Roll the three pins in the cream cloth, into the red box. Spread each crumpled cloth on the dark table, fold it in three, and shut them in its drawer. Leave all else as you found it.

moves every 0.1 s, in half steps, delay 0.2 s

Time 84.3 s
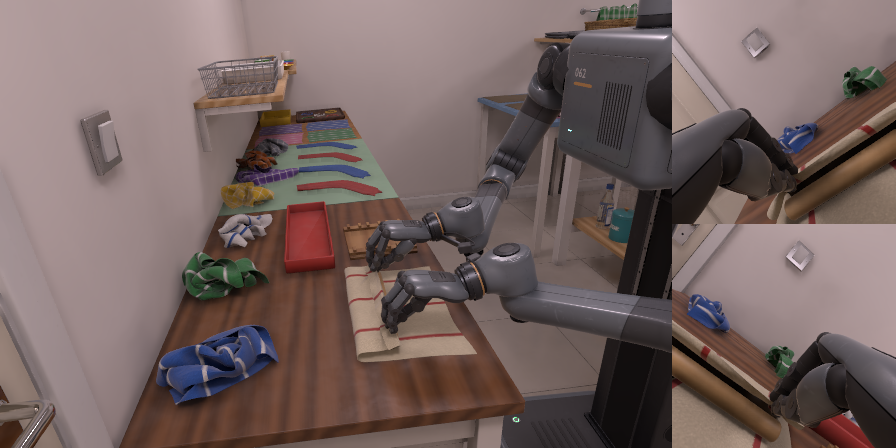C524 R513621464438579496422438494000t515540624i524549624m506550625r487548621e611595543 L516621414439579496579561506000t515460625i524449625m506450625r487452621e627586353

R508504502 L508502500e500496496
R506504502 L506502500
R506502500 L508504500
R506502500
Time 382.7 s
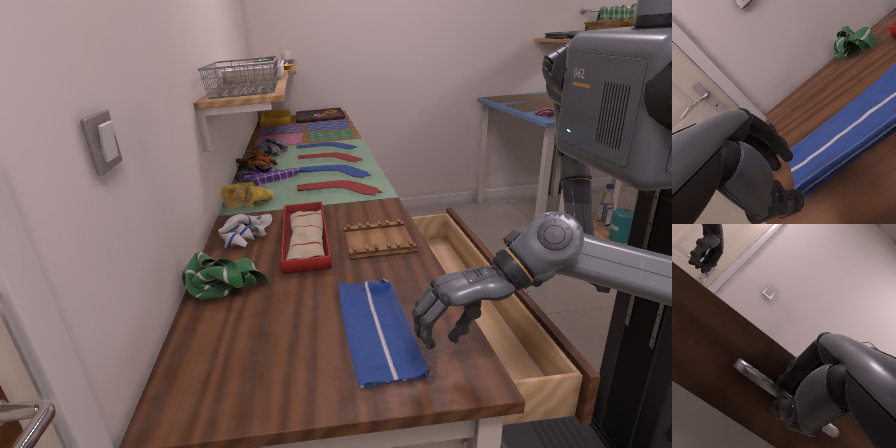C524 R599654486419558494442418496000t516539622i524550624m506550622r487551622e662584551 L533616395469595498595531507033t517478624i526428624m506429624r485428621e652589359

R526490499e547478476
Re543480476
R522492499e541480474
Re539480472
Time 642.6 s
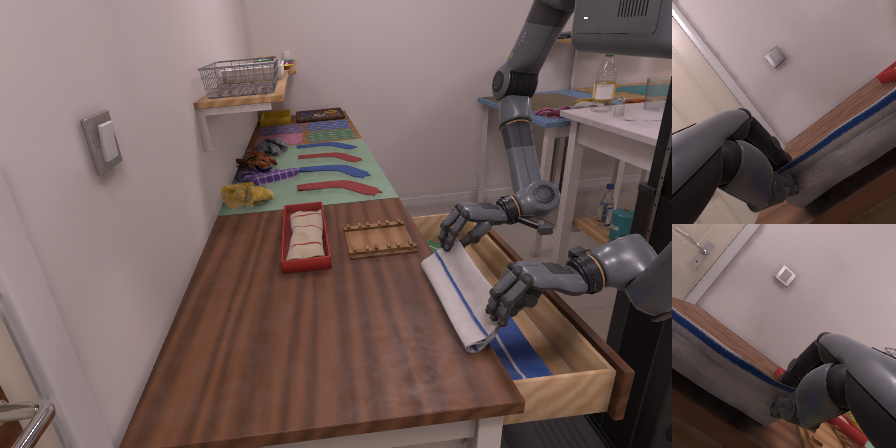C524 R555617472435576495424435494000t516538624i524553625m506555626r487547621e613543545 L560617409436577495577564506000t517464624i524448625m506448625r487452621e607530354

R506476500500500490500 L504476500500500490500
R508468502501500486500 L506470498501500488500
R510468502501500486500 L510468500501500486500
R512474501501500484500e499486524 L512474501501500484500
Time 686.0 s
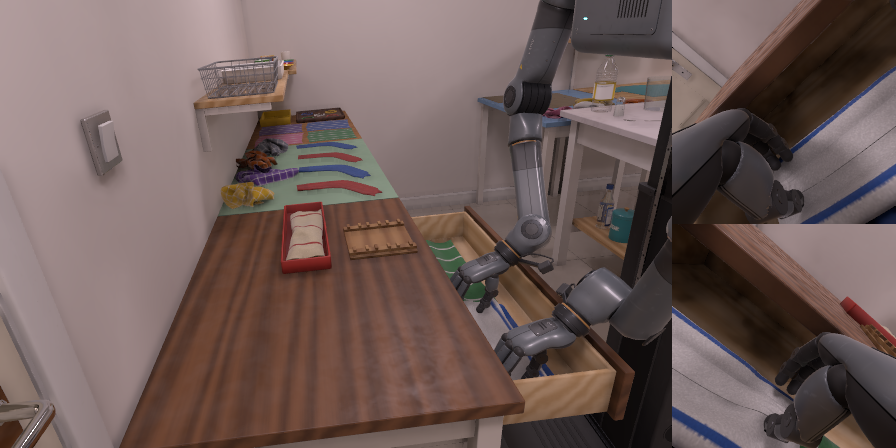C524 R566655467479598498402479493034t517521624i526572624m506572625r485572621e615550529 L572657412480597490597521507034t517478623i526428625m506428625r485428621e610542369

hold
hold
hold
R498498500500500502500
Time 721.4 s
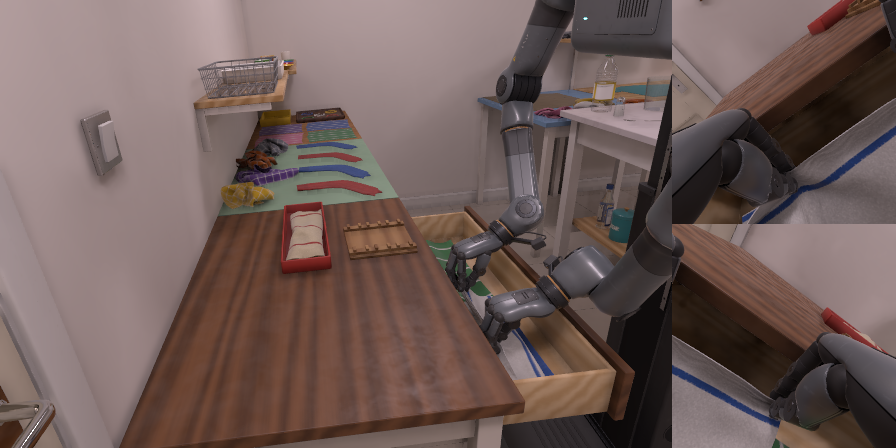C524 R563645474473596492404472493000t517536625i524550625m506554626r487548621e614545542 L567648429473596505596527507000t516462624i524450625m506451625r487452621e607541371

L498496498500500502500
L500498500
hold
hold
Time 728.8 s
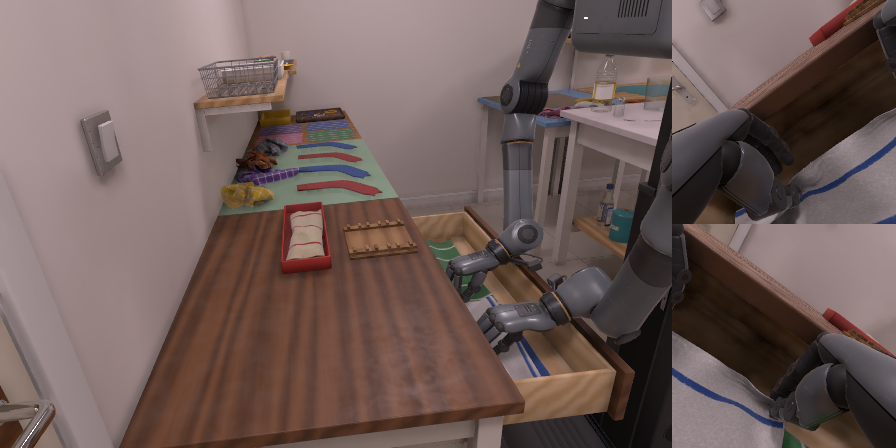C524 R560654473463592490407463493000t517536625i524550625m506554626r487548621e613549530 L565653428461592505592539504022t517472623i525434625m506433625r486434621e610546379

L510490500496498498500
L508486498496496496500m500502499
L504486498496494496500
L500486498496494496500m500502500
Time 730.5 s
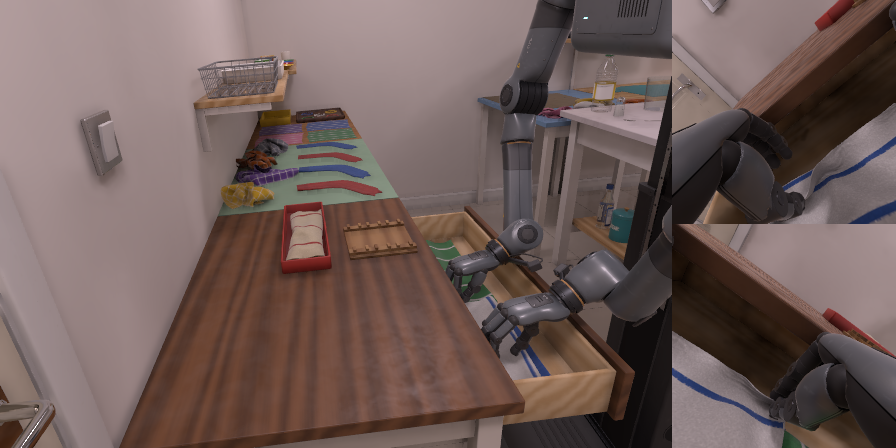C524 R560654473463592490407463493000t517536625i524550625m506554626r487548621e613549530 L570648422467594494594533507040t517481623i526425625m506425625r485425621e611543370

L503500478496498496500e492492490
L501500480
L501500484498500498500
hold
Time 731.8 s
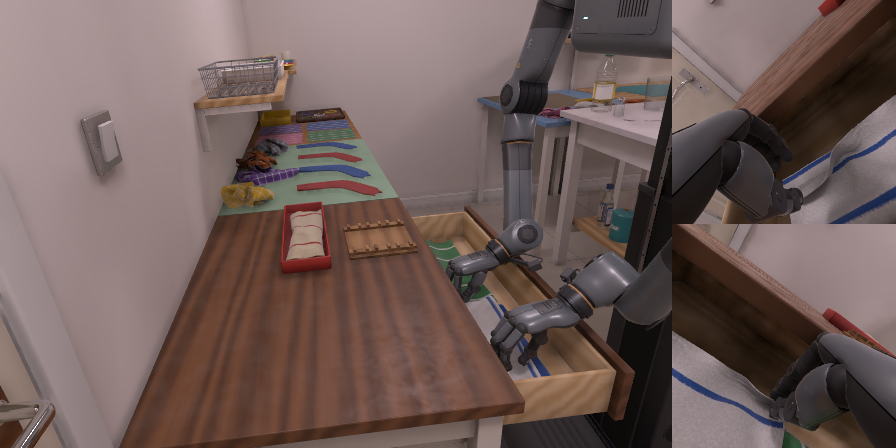C524 R560654473463592490407463493000t517536625i524550625m506554626r487548621e613549530 L572648415470595490595530507031t517476623i526429625m506429625r485429621e611540366

L506504502506502496500t500496500i500504500m500505500r500505500
L506504502506500496500i500504500m500505500r500505500
L508506502504500496500t500496500i500505500m500505500r500506500
L508508502504502494500t500496500i500505500m500506500r501506500
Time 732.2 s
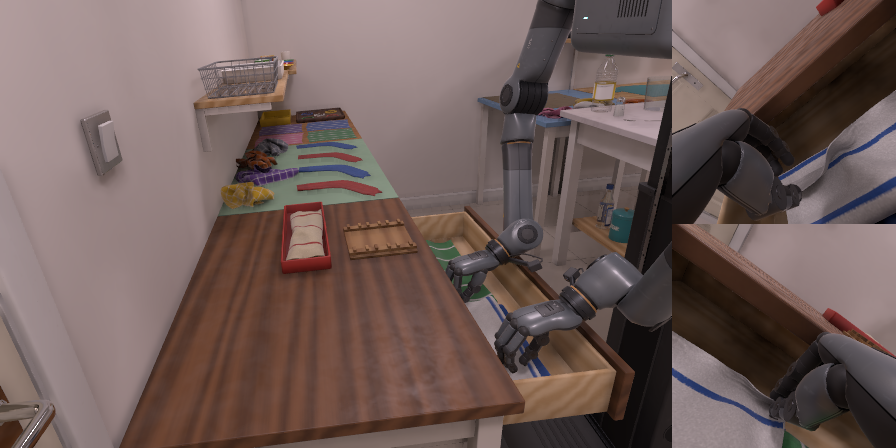C524 R560654473463592490407463493000t517536625i524550625m506554626r487548621e613549530 L573649415473596495596527507020t517472624i525435625m506436625r486436621e610539365

L506508500506502496500t500496500i500505500m500506500r501506500
L506510500506502496500t500496500i500505500m500506500r501506500
L506514500504500496500t500496500i500505500m500506500r501506500
L504514502504500496500t500496500i500505500
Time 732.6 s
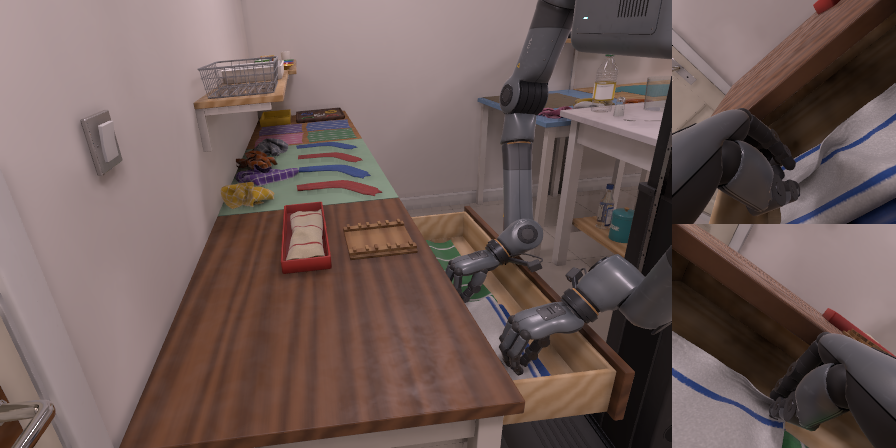C524 R560654473463592490407463493000t517536625i524550625m506554626r487548621e613549530 L574650416476597498597524507010t517468624i525440625m506443625r487443621e610539364

L504512502t500495500i499505500
L502506502502500498500t500495500i500504500
Lt500495500i500503500
Lt500497499i500503499m500501499
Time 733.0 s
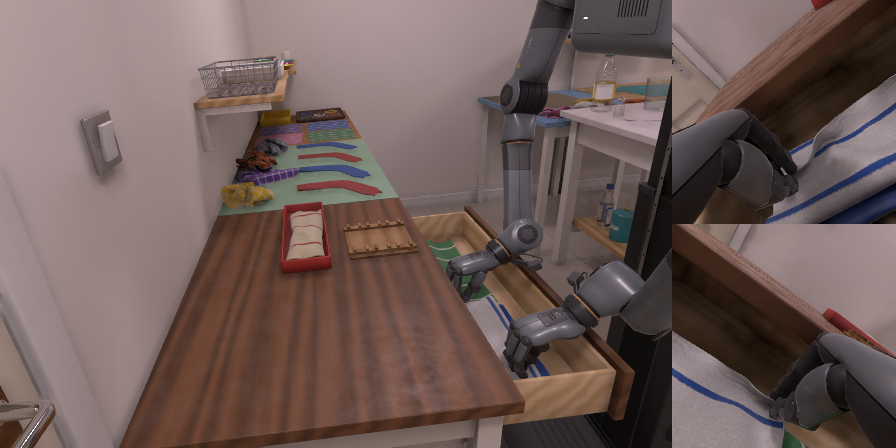C524 R560654473463592490407463493000t517536625i524550625m506554626r487548621e613549530 L576653416478598501597521508000t517463624i524446625m506448625r487448621e611540365

L500500500t501490496i499507497m500503498
Lt502483493i499511495m500505497
Lt501491497i500506498m500503499
L500504500t501498499i500502499m500501500
L500506500t501498500
L500508500500502498500t501498499i500502499
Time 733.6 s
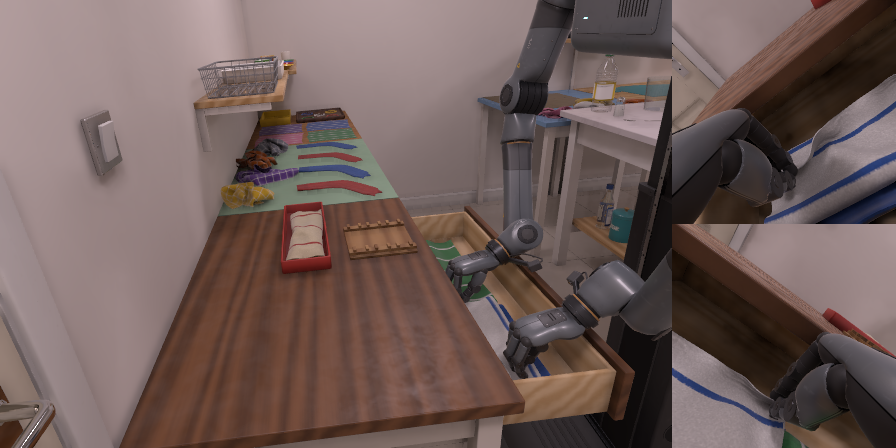C524 R560654473463592490407463493000t517536625i524550625m506554626r487548621e613549530 L576653416479598501598521508000t516458623i524449624m506450624r487449621e611540365

L500510500
L500512500
L500512500
L500510500
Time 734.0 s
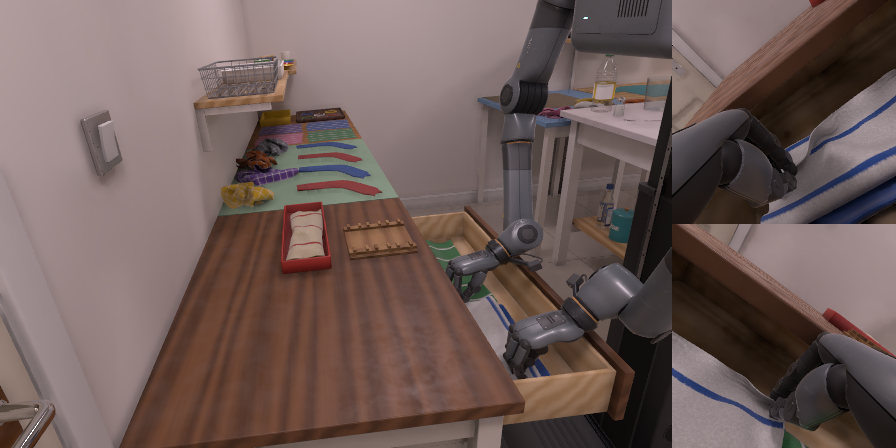C524 R560654473463592490407463493000t517536625i524550625m506554626r487548621e613549530 L576655416480598502598520507000t517459623i524448624m506450624r487449621e611541366

L500510500500500498500
L500510500
L500508500
L500506500t501490497i499507498m500504499r500504500
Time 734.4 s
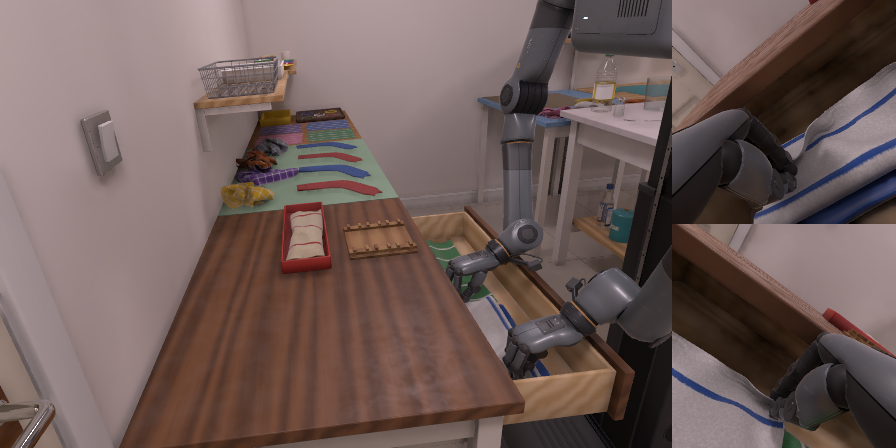C524 R560654473463592490407463493000t517536625i524550625m506554626r487548621e613549530 L576658416480598502598520507000t517459623i524448624m506450624r487449621e612542368

Lt502482493i499512495m500507497
Lt503478491i499514494m500507497
hold
hold
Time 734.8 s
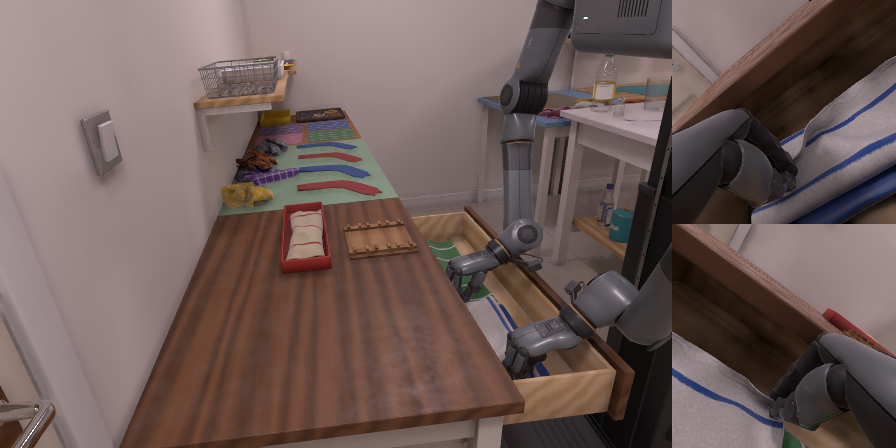C524 R560654473463592490407463493000t517536625i524550625m506554626r487548621e613549530 L575659416481598502598519507000t516458623i524449625m506451624r487450622e612542369

L500492500
L500484500498500502500e492494492
L498480500496500504500e492492492
L498478500496500504500e496494490
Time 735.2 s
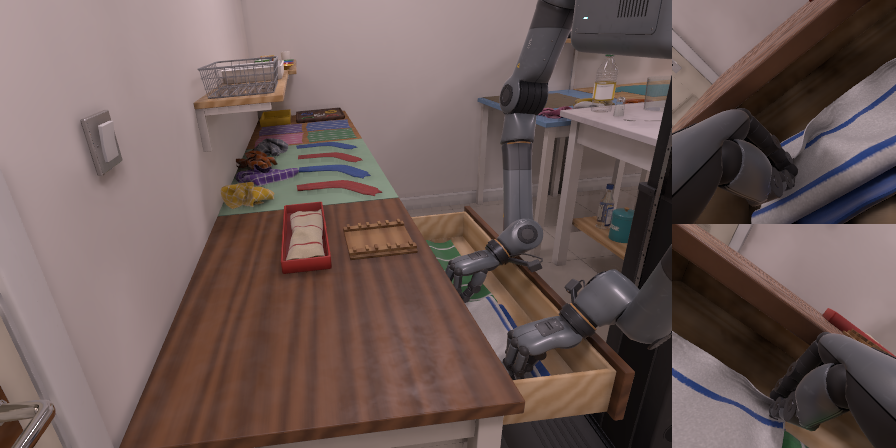C524 R560654473463592490407463493000t517536625i524550625m506554626r487548621e613549530 L576658416481598502598519507000t516457622i524449624m506451624r487452621e612542368

L500480500e498494490
L500484500498500502500m500505496r500496500e498496492
L500490500
Lm500505497
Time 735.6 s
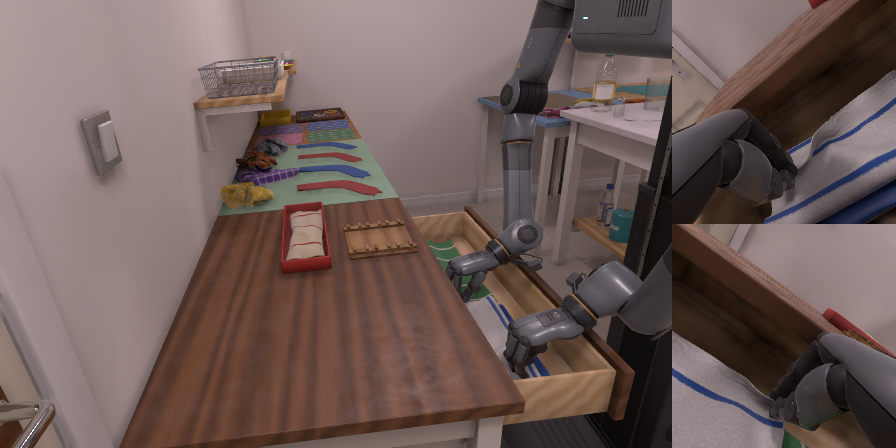C524 R560654473463592490407463493000t517536625i524550625m506554626r487548621e613549530 L575653416479598499597521506000t516457622i524449624m506451624r487452621e611540366

Lt503484493i499511495m500504498
Lt502492496i499506497m500502499
L500500500500500502500t501497498i500503499m500500499
L498500500t501503499i500498500m500495500r500495500
L494500500498498502500t500513501i501486502m500485502r499486501
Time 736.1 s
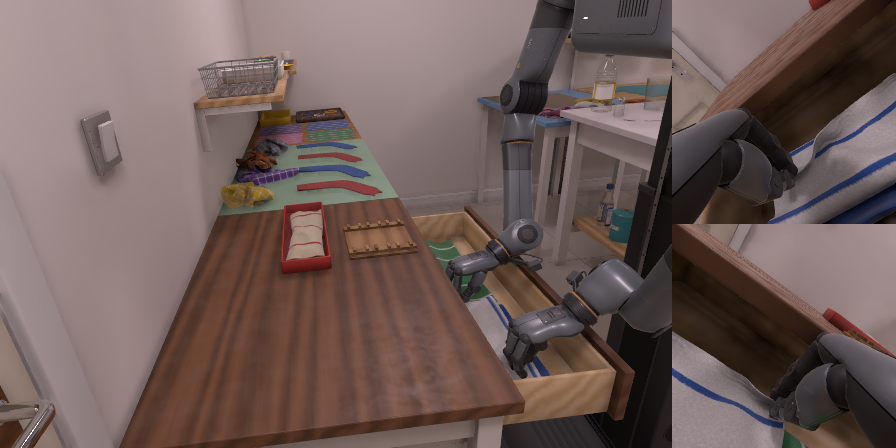C524 R560654473463592490407463493000t517536625i524550625m506554626r487548621e613549530 L575653416478598499597522506000t516457622i524449625m506450624r487449621e610540365

L492500500498498502500t500520501i502483501m500482501r498483501
L492502500498500504500i501485500r499490499
L492500498i501491499m500492500r499493499
L492500498498498504500m500496500
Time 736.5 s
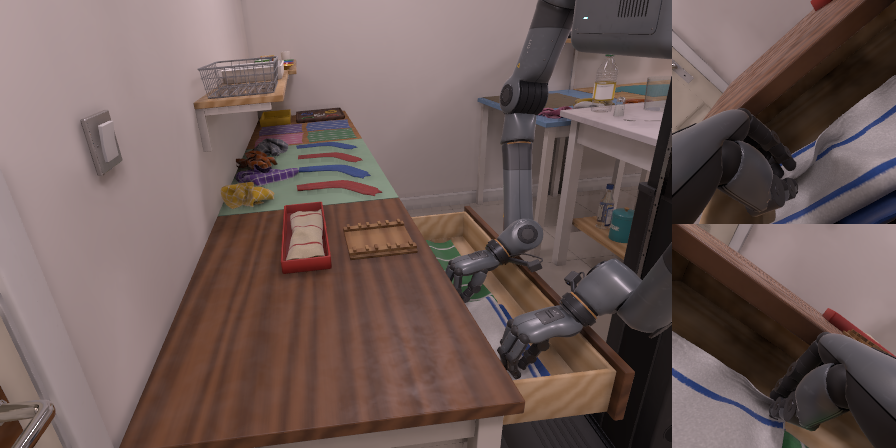C524 R560654473463592490407463493000t517536625i524550625m506554626r487548621e613549530 L574653416477597498597524507016t516469623i525437626m506437625r486436622e611540366

L490500498498498504500
L492500500498500504500t500500501
L490500500498500504500t501500501i500501500
L492500500
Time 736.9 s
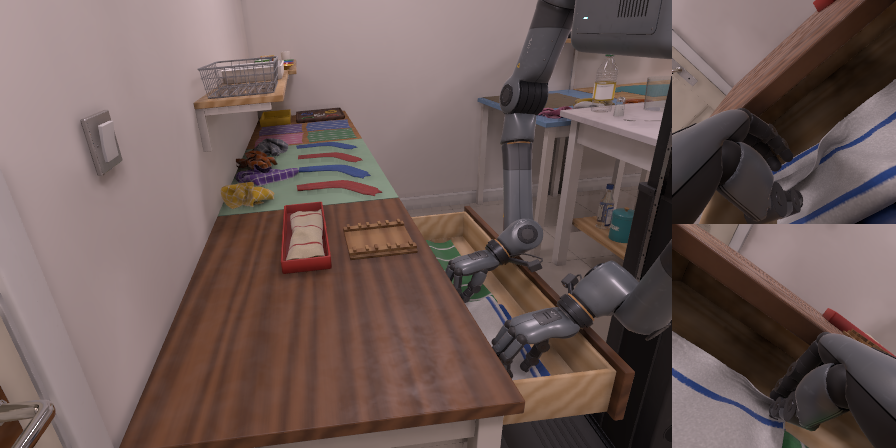C524 R560654473463592490407463493000t517536625i524550625m506554626r487548621e613549530 L573653416474596496596526507033t516478623i526428625m506429625r485430621e611541367

L492500500498498504500
L494500498
hold
L500500500
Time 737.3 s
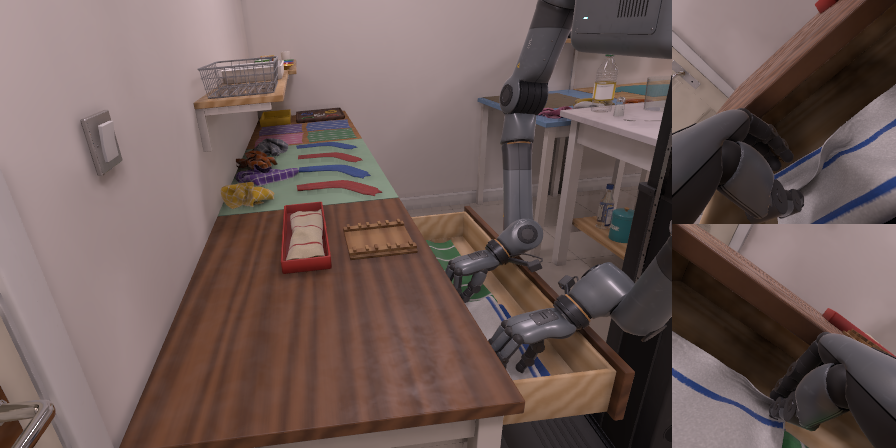C524 R560654473463592490407463493000t517536625i524550625m506554626r487548621e613549530 L571653415472596495596528507033t517478624i526429625m506429625r485429621e611542368

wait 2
L500502500
L500504500
L500506500
L500510500500502500500
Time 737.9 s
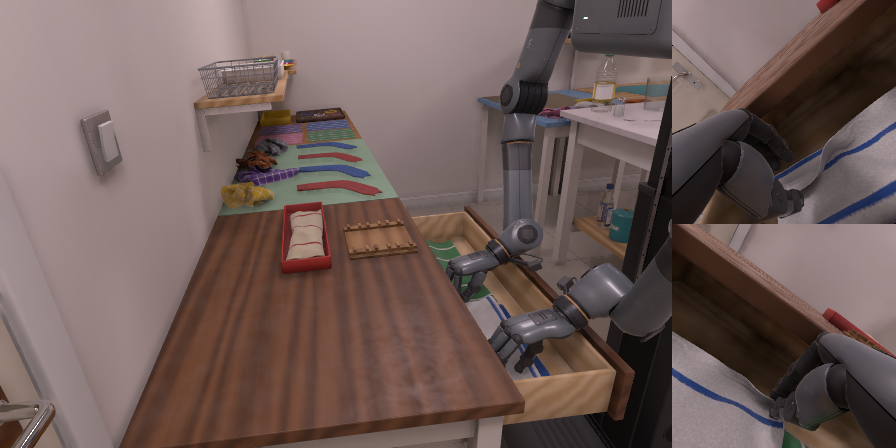C524 R560654473463592490407463493000t517536625i524550625m506554626r487548621e613549530 L570653415471595494595530507033t517478624i526429625m506429625r485429621e611542369

L500512500
L500512500
L500510500
L500510500
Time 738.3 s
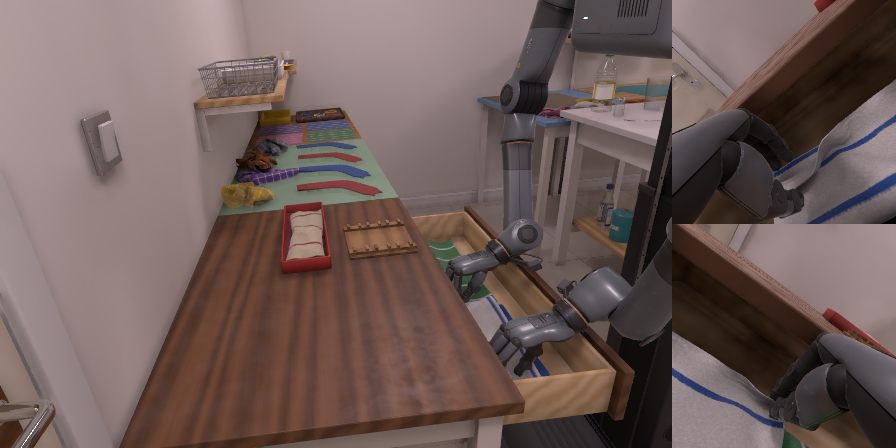C524 R560654473463592490407463493000t517536625i524550625m506554626r487548621e613549530 L570655415471595494595530507033t517478624i526429625m506429625r485429621e611543370

L500508500
L500504500
hold
hold
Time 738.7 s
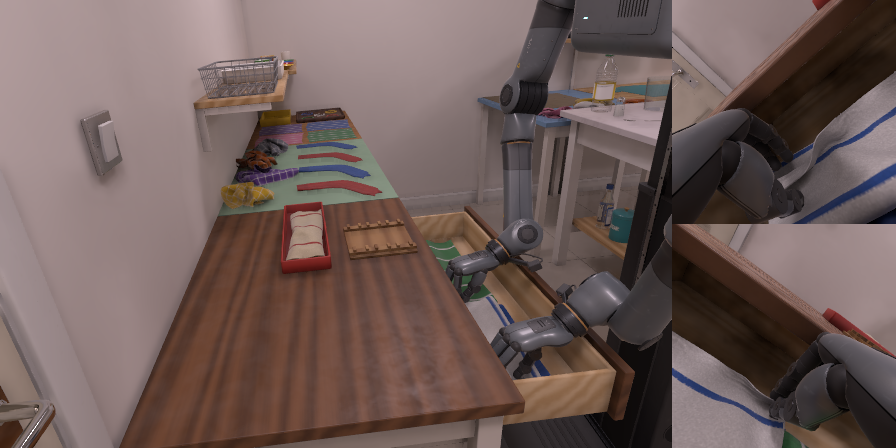C524 R560654473463592490407463493000t517536625i524550625m506554626r487548621e613549530 L570657415471595494595530507033t517478624i526429625m506429625r485429621e612544372

hold
L498500500t500494500i499506500m500505500r500505500
L496500498
L494500498502500502500t500495500m500505500r500505500
L494500498t500496499i500503499m500501499r501506500
L494502498502502502500t501490497i499507498m500503499r501506500
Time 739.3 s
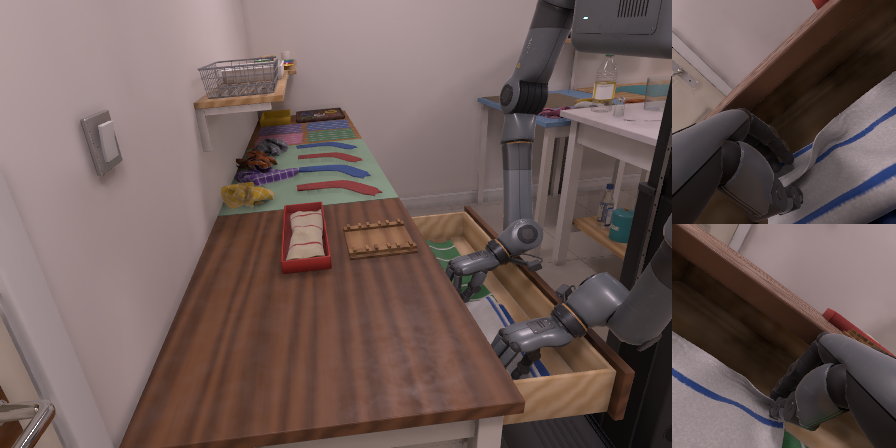C524 R560654473463592490407463493000t517536625i524550625m506554626r487548621e613549530 L569657415471595494595530507025t517474624i525434625m506432625r486433621e612544372

L492500498502502504500t500499500i500502500m500501500r500502500
L492500498502500504500t500495499i500503500m500502500r500503500
L494500498502500504500t500491498i500505499m500503499
L494500498502500504500t501492498r500503500
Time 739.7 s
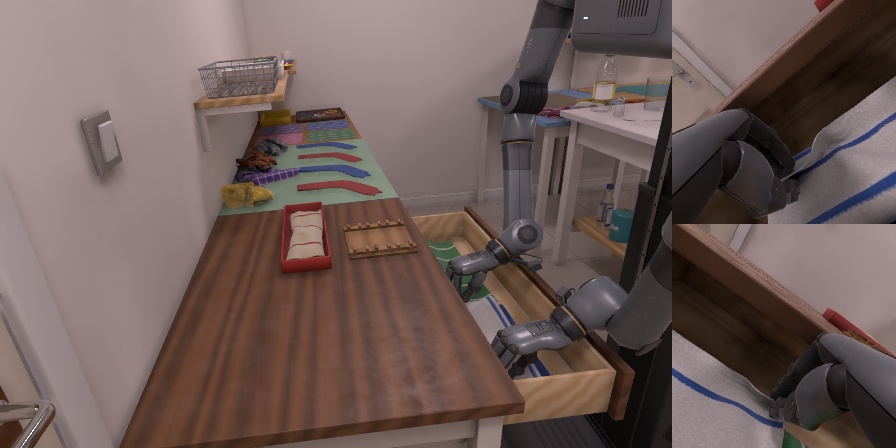C524 R560654473463592490407463493000t517536625i524550625m506554626r487548621e613549530 L568657415469595496595532506013t518467622i525439624m506435624r486439621e612544373

L492500498504502504500t500498500i500502500m500502500r500503500
L492500498504502506500t500503501
L492498498502500506500t499504502i500498501
L494498498502500504500t500504501m500501500r500502500
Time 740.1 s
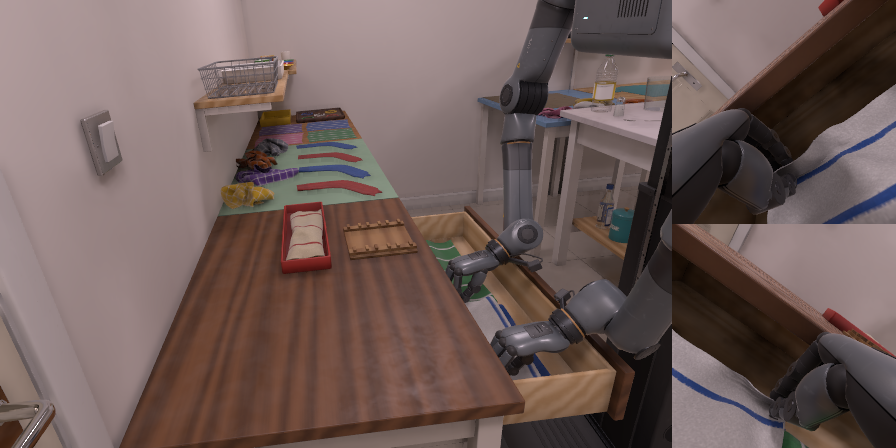C524 R560654473463592490407463493000t517536625i524550625m506554626r487548621e613549530 L566657414466594498594534507003t518460621i524443623m506438623r486442621e611544373

L494498498502502506500
L494498498502502506500
L496498498502500504500t500501500
Lt500501501m500500501
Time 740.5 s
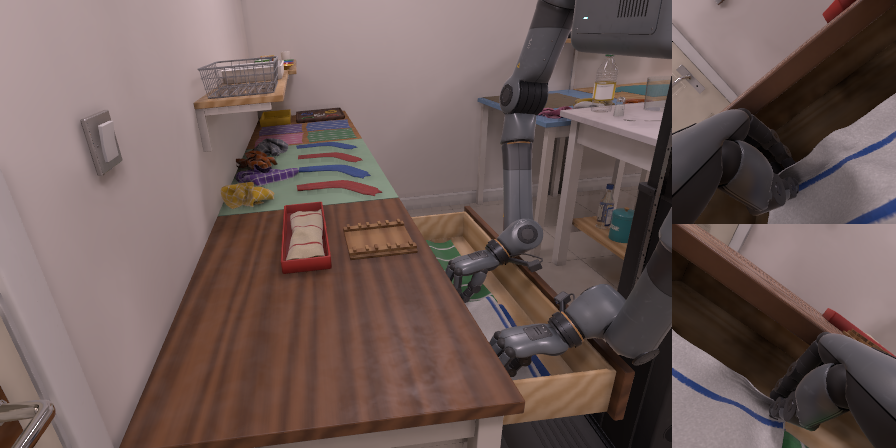C524 R560654473463592490407463493000t517536625i524550625m506554626r487548621e613549530 L564657414462592500592538506008t517465623i525442624m506439624r487444621e612545374

L500498500500500502500t500501501
hold
L500500500r500501500
Lm500501500
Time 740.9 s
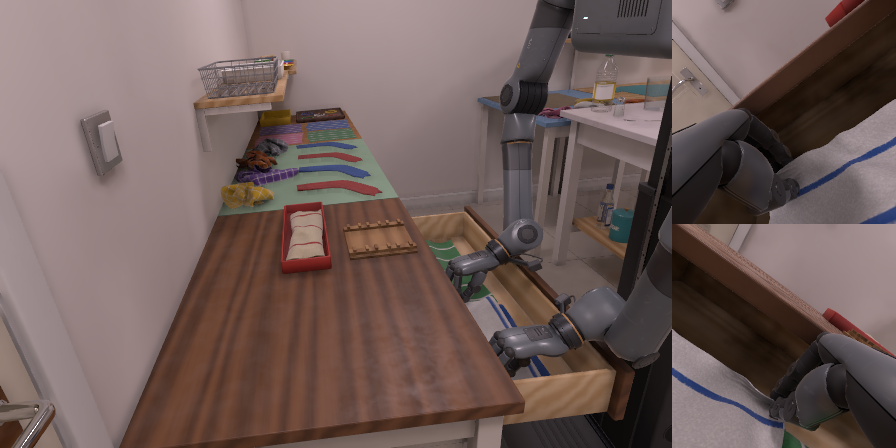C524 R560654473463592490407463493000t517536625i524550625m506554626r487548621e613549530 L564656413459591500591540507010t517466623i525442624m506439625r487445621e612545375

R500500500500500502500t503526490i499487495m500491496r500502501 Lt500501500m500500499r500500499
R502500500500500504500t501512495i500499499m500500497r499509501 Lt500503500i500496501m500497500r499494500
R504500500502500506500t500496498i501512500m500510499r499513501 Lt500506500i501492500m500494500r499492500
R504500500502502506500t500491499i501515501m500512499r499515500 Lt500506500i501492500m500494500r499491500
R504500500502502506500t500488500i502517500m500511500 L502500500m500496500r499492500
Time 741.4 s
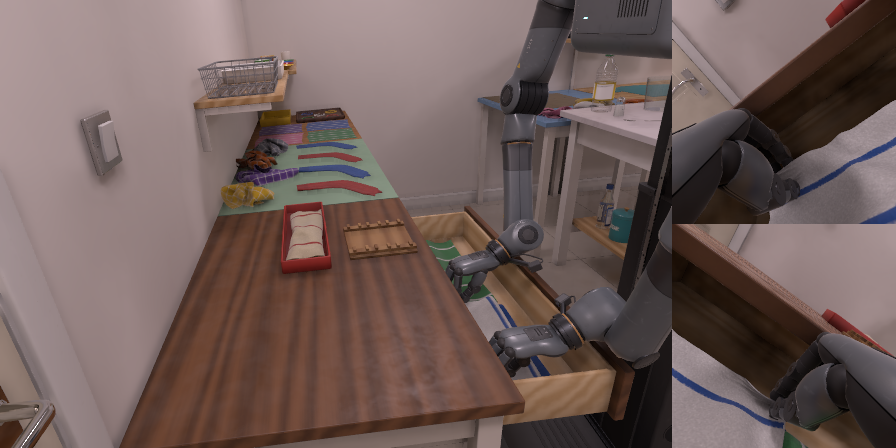C524 R560654472462592490408461493000t517536625i524550625m506555626r487551621e613549529 L564657413459591500591541507012t517468624i525441624m506439624r487444621e612545375

R504500500502500506500t500493500i501509499m500505499r499506499
R504500500502500504500t500498500i500502499m500501500r500503500
R502500500500500502500
hold
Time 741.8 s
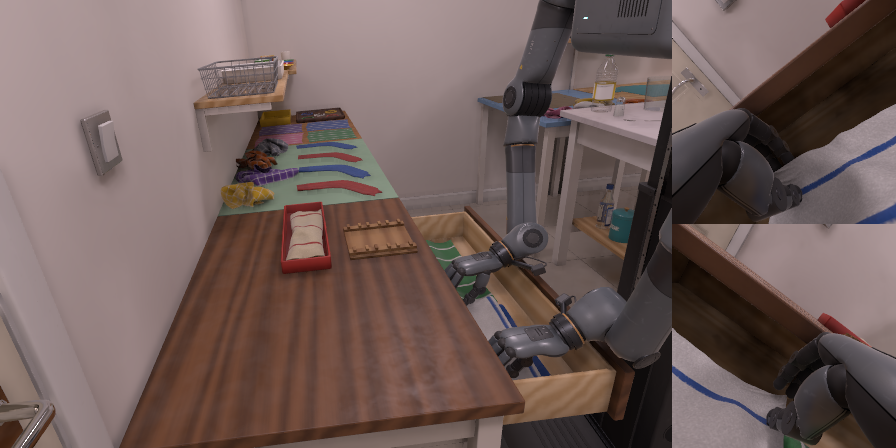C524 R560654473458590491410458494023t517528624i525566626m506566625r486565621e614550527 L564657413459591500591541507024t517473623i525433624m506433624r486434621e612545375

hold
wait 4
R502498500
L504498500502500502500
R504496502 L506496500502500504500
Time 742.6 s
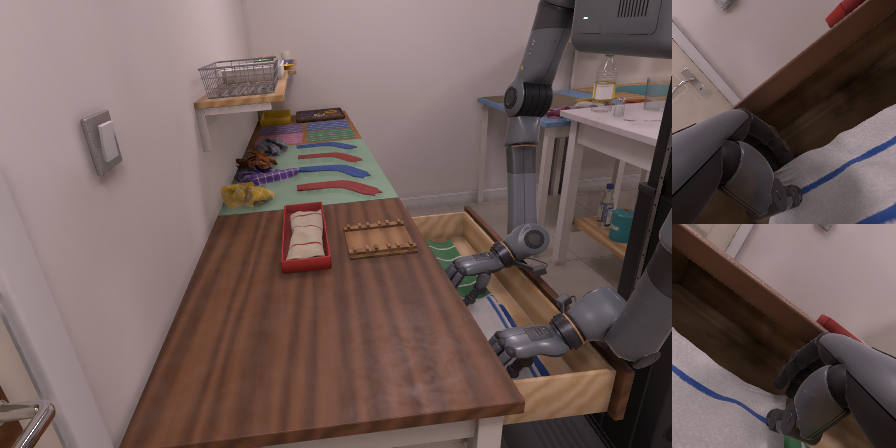C524 R560654473457590491410456494023t517527623i525566625m506567625r486567621e614550527 L564657413459591500591541507024t517473623i525433624m506433624r486432621e612545375

R506494500 L506494500500500506500
R508492500 L506492502
R506490500 L506492502500500504500
R506490500 L504490500500500504500
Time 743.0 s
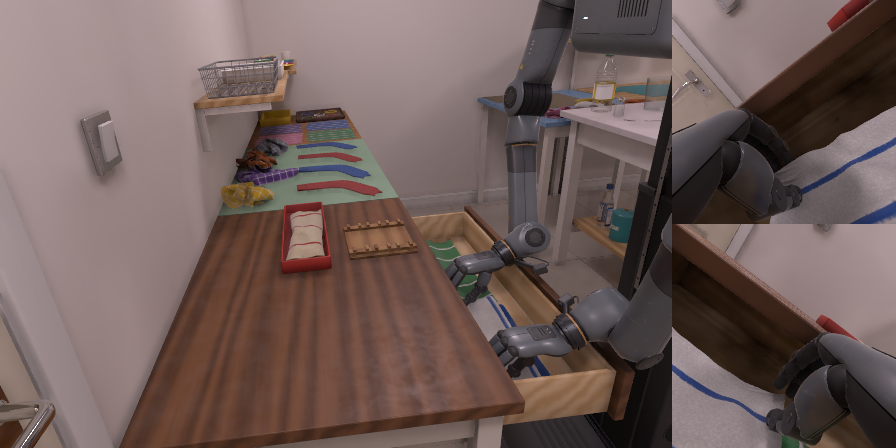C524 R561653473457590491410456493023t517527623i525566625m506567625r486567621e615550528 L565656413457590501590543507024t517473623i525433624m506432624r486432621e613545375

R506490500 L504490500e492496494
R506490500 L502490498
R504490500502502500500 L502490498
R504490502 L502488500
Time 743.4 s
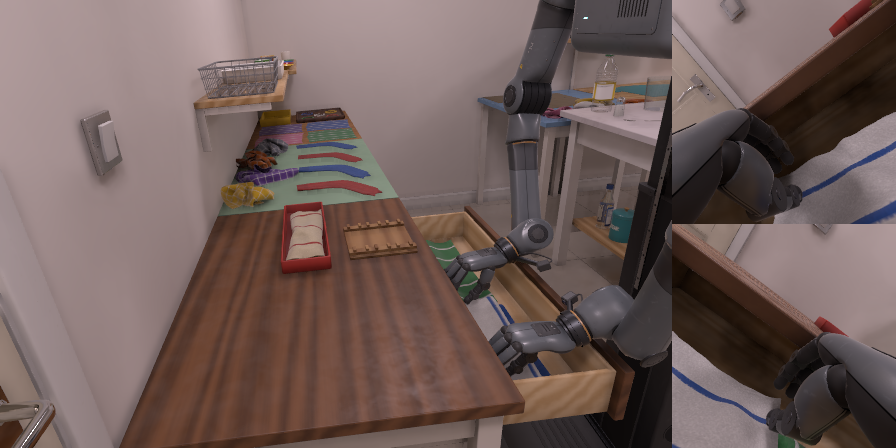C524 R563651473457590491410456493023t517527623i525566625m506567625r486567621e616549531 L566654414455589501589545507024t517473623i525433624m506432624r486432621e612545374

R506490500 L500486500
R500504500 L498502500
Lm500497501
Lm500497501
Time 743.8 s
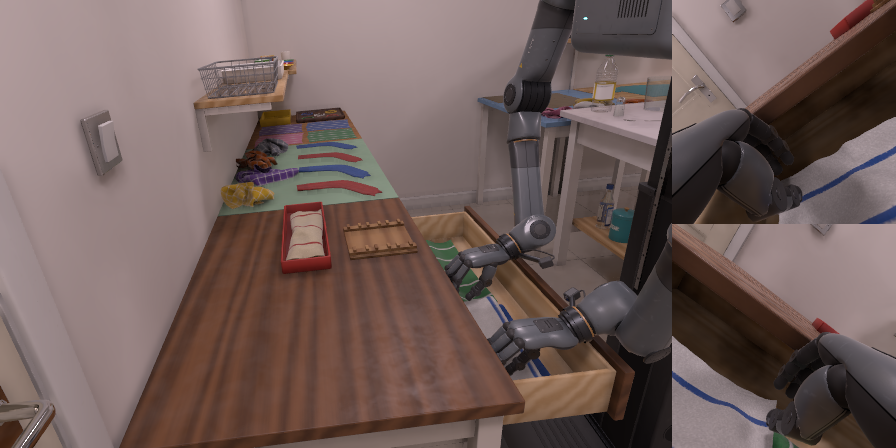C524 R564649473457590493410456494023t517527623i525566625m506567625r486567621e616549533 L567652414455589501589545507023t517473623i525433624m506435624r486432621e612544372

R498500500 Lm500497500
Lm500497500
hold
R506496502 L502498500
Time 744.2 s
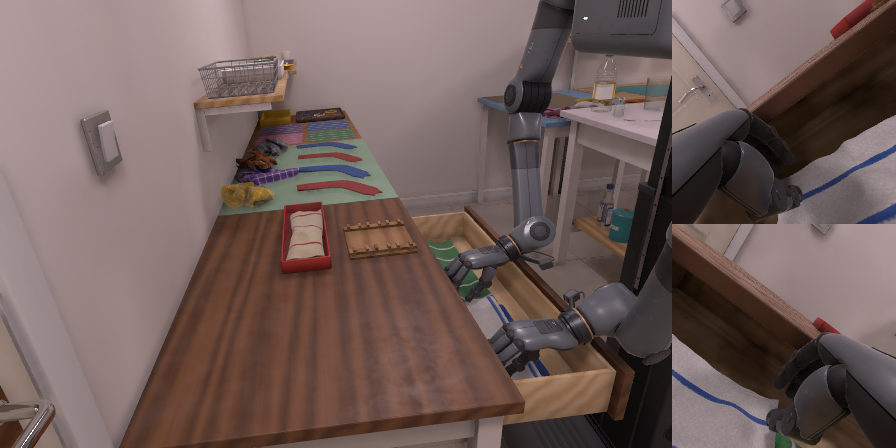C524 R563650473457590493410456494023t517527623i525566625m506567625r486567621e616549532 L566653414455589501589545507024t517474623i525433624m506433625r486432621e612544373

R516490503502500498500 L514490501498500496500
R524480505504500496500 L524480501496500492500
R520468505504500496500 L522468499497498488500m500501500
R516456507504502498500 L516456499497498486500
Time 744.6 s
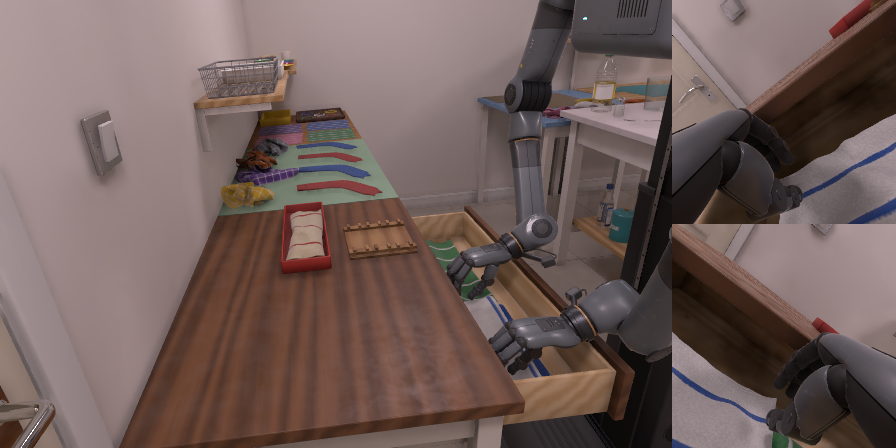C524 R566649473458590494410457493023t517527623i525566625m506567625r486567621e617549533 L568651414456590500590543506026t517474623i525433624m506431625r486432621e612544371

R516448509 L512446499499498486500
R515444513502502500500 L508442498499500486500m500501500e484460449
R521440517 L510438492501500486500e484454449
R525438525500500504500 L513436489501500486500e488450447
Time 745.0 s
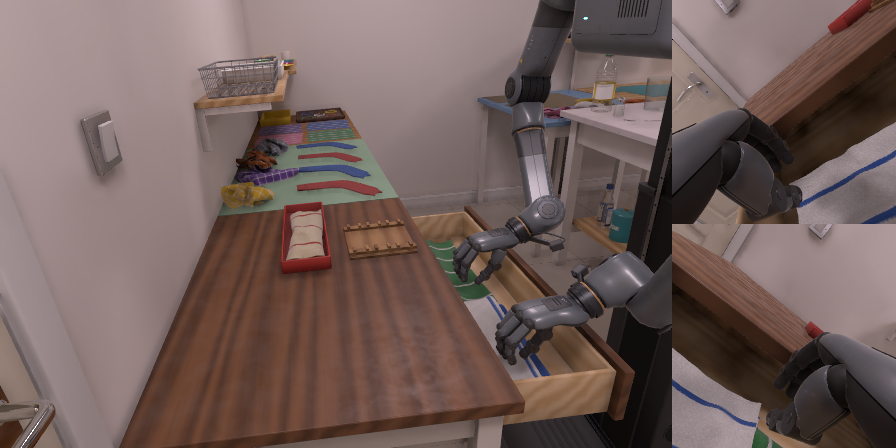C524 R569639475459591496409459493023t517527623i525566625m506567625r486567621e620546542 L572641413466594498594534507025t517474623i525433624m506432625r486432621e611537361

R529436531500500508500 L515434483501500484500e494446448
R532436535500500508500 L513432479501500486500e498442448
R532438539500500508500 L513432475501500488500e502438450
R534442544500500508500 L513432473503500488500e504438456
